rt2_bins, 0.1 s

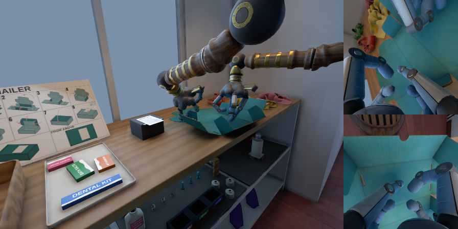R 593 -6 35, -13 29 -95, 77 63 9, 15, tips 0 -1 179, 34 0 132, 0 34 132, -34 0 132. L 771 63 57, 13 -74 -66, -99 -2 -17, 14, tips 0 0 178, 34 0 132, 0 -34 132, -35 0 132. Base. Camera 118 631 305, 81 -50 -30, -54 -84 -6

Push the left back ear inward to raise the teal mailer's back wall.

0 128 128 123 128 128 128 236 128 128 128 128 128 128 128 128 128 128 128 128 128 128 128 128 128 128 236 128 128 128 128 128 128 128 128 128 128 128 128 128 128 128
